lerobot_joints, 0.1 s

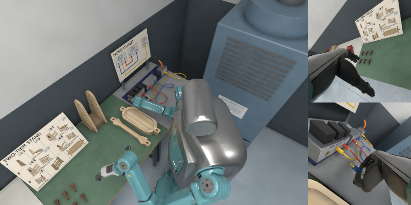R joints -3 11 29 101 -31 -108 97, 219 -544 61, -2 -10 -100, -68 -73 9, 1, tips 18 35 106, 19 57 107, 7 45 63. L joints 45 8 -41 113 11 -112 45, 469 62 286, 0 0 -100, -100 0 0, 96, tips 15 12 123, 21 -106 124, 4 -106 125. Torso joints 458. Base. Camera 294 417 1315, -9 -61 -79, -99 15 0
{"right_j1.pos": -2.5, "right_j2.pos": 11.3, "right_j3.pos": 28.5, "right_j4.pos": 101.3, "right_j5.pos": -30.7, "right_j6.pos": -108.3, "right_j7.pos": 96.5, "right_grip.pos": 2, "right_thumb_x.pos": 18.5, "right_thumb_y.pos": 34.6, "right_thumb_z.pos": 106.0, "right_index_x.pos": 18.6, "right_index_y.pos": 57.3, "right_index_z.pos": 106.8, "right_middle_x.pos": 6.7, "right_middle_y.pos": 44.8, "right_middle_z.pos": 62.9, "left_j1.pos": 45.3, "left_j2.pos": 8.0, "left_j3.pos": -41.3, "left_j4.pos": 112.7, "left_j5.pos": 10.7, "left_j6.pos": -111.7, "left_j7.pos": 45.0, "left_grip.pos": 100, "left_thumb_x.pos": 15.2, "left_thumb_y.pos": 12.0, "left_thumb_z.pos": 123.1, "left_index_x.pos": 21.2, "left_index_y.pos": -105.6, "left_index_z.pos": 124.2, "left_middle_x.pos": 4.1, "left_middle_y.pos": -106.2, "left_middle_z.pos": 125.3, "t1.pos": 457.6, "forward.pos": 0.0, "left.pos": 0.0, "turn_left.pos": 0.0}

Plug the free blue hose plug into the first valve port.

{"right_j1.pos": -1.0, "right_j2.pos": 11.3, "right_j3.pos": 28.8, "right_j4.pos": 99.0, "right_j5.pos": -31.4, "right_j6.pos": -108.9, "right_j7.pos": 97.9, "right_grip.pos": 0, "right_thumb_x.pos": 20.4, "right_thumb_y.pos": 54.2, "right_thumb_z.pos": 93.9, "right_index_x.pos": 22.4, "right_index_y.pos": 39.4, "right_index_z.pos": 94.9, "right_middle_x.pos": 6.7, "right_middle_y.pos": 44.8, "right_middle_z.pos": 62.8, "left_j1.pos": 45.3, "left_j2.pos": 8.0, "left_j3.pos": -41.3, "left_j4.pos": 112.7, "left_j5.pos": 10.7, "left_j6.pos": -111.7, "left_j7.pos": 45.0, "left_grip.pos": 100, "left_thumb_x.pos": 15.2, "left_thumb_y.pos": 12.0, "left_thumb_z.pos": 123.1, "left_index_x.pos": 21.2, "left_index_y.pos": -105.6, "left_index_z.pos": 124.2, "left_middle_x.pos": 4.1, "left_middle_y.pos": -106.2, "left_middle_z.pos": 125.3, "t1.pos": 457.6, "forward.pos": 0.0, "left.pos": 0.0, "turn_left.pos": 0.0}
